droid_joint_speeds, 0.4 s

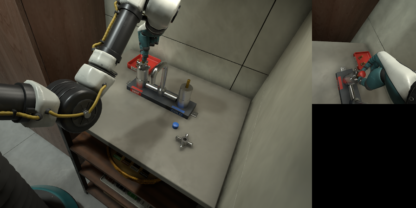R joints 48 18 84 40 -100 -31, 603 -283 153, 0 0 -100, 77 64 0, 7, tips 15 31 124, 15 61 125, 7 45 62, -10 43 56, -22 41 51. Torso joints 353. Base. Camera 73 -540 500, 68 23 -70, 43 -90 11

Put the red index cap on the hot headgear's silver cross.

[-0.04, 0.00, -0.01, 0.00, 0.05, -0.03, 1.00, 0.000, 0.000, 0.000, 0.000, 0.000, 0.000, 0.000, 0.000, 0.000, 0.000, 0.000, 0.000, 0.000, 0.000, 0.000, 0.000, 0.000, 0.000, 0.000]
